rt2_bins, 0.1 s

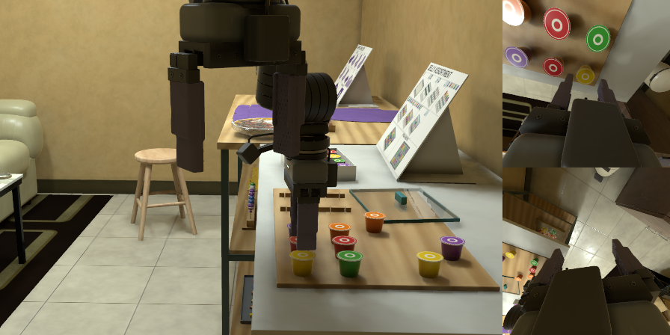R 578 -213 278, 0 0 -100, 0 -100 0, 94. L 359 61 72, 0 0 -100, 85 -53 0, 49. Base. Camera 1000 -517 389, -78 58 -24, 60 80 1

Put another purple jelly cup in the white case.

0 128 128 128 128 128 128 0 128 129 121 128 128 128 122 128 128 128
